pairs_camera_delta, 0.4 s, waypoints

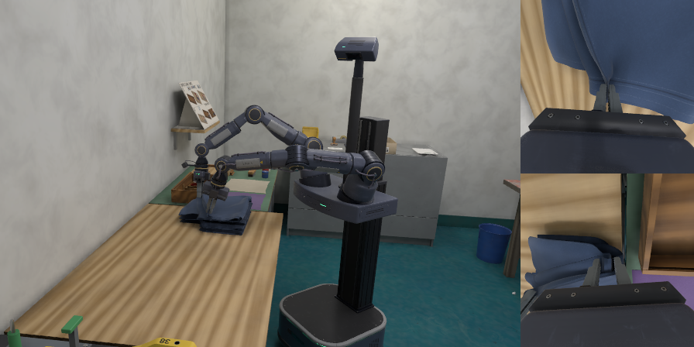R -302 107 2001, -6 100 6, 9 -5 99, 26. L -225 163 1776, -31 91 28, 94 33 -1, 4. Base. Camera 716, 4 -96 -26

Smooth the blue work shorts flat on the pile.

R: position x=-3 y=-5 z=-1 | L: position x=-15 y=-2 z=+1 rotation rx=+0.8 ry=-1.2 rz=+4.5 grip=+40 | base forward=+0 left=+0 turn_left=+0.0
